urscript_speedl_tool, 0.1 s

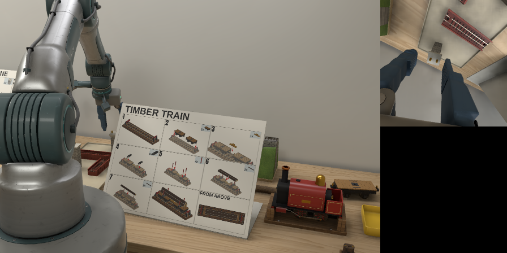R -293 514 1449, -1 95 31, -100 0 -2, 56. Base. Camera 1439, 0 33 94, 100 -1 0

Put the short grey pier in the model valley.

speedl(in_tool([0.002, -0.017, 0.079, 0.05, -0.06, -0.02]), a=5)
rq_move(96)
set_base([0.000, 0.000, 0.00])
